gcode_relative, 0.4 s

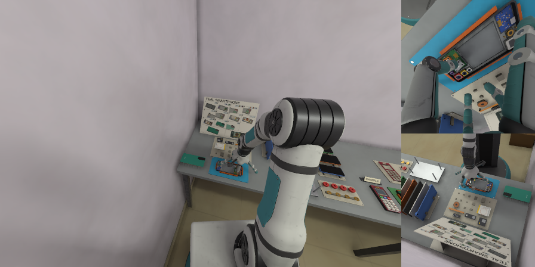R 515 -75 39, 17 -5 -98, 94 -29 17, 73, tips 0 -44 147, 112 -37 130, 26 36 146, -26 36 146, -112 -36 129. Base. Camera 24 184 780, 73 -2 -69, -3 -100 0

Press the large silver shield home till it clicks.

G91 G1 X2.4 Y2.0 Z-2.0 A0.0 B0.0 C0.0 S72.6
